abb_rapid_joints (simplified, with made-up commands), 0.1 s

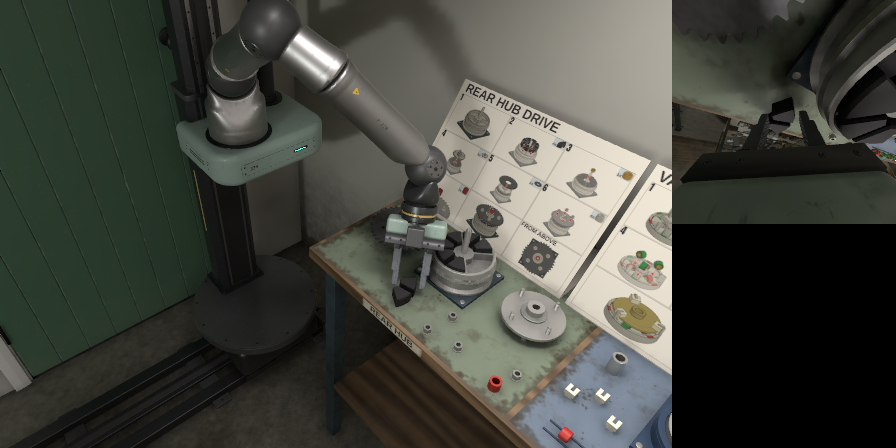R joints 18 54 42 100 -82 55 -59, 624 28 832, 29 -35 -89, 78 63 0, 43. Torso joints 511. Base. Camera 1063 -514 1559, -59 48 -65, 62 78 1
MoveAbsJ [18.5,53.6,41.8,100.5,-81.7,55.1,-59.4], v10, fine, tool0;
g_MoveTo 42.9;
Set_torso [510.6];
Set_base [0.0,0.0,0.0];

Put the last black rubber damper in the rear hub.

g_MoveTo 26.9;
